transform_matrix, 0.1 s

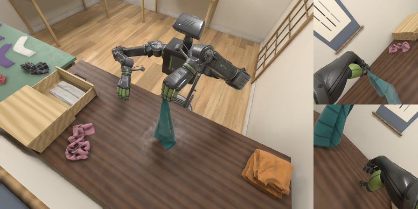R 511 -182 150, 38 18 -91, 82 39 42, 34, tips 15 22 124, 21 71 125, 4 71 125, -13 71 122, -27 74 109. L 562 96 409, 29 -10 -95, -89 34 -31, 0, tips 13 -53 123, 22 -54 127, 3 -45 124, -13 -47 122, -28 -49 109. Base. Camera 915 221 886, -51 -24 -83, -49 87 5
right matrix: -0.424 0.822 0.380 0.511 0.906 0.385 0.177 -0.182 -0.001 0.419 -0.908 0.150; gripper: 0.034; thumb: 0.015 0.022 0.124; index: 0.021 0.071 0.125; middle: 0.004 0.071 0.125; ring: -0.013 0.071 0.122; little: -0.027 0.074 0.109
left matrix: -0.356 -0.888 0.290 0.562 -0.934 0.341 -0.102 0.096 -0.008 -0.308 -0.951 0.409; gripper: 0.000; thumb: 0.013 -0.053 0.123; index: 0.022 -0.054 0.127; middle: 0.003 -0.045 0.124; ring: -0.013 -0.047 0.122; little: -0.028 -0.049 0.109
base: 0.000 0.000 0.000

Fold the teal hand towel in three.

right matrix: -0.424 0.822 0.380 0.511 0.906 0.386 0.176 -0.182 -0.002 0.418 -0.908 0.150; ring: -0.013 0.072 0.122
left matrix: -0.356 -0.889 0.289 0.563 -0.935 0.340 -0.105 0.096 -0.005 -0.307 -0.952 0.409; thumb: 0.022 -0.089 0.099; index: 0.019 -0.025 0.113; middle: 0.006 -0.036 0.118; little: -0.028 -0.050 0.109
base: -0.016 -0.050 -0.002
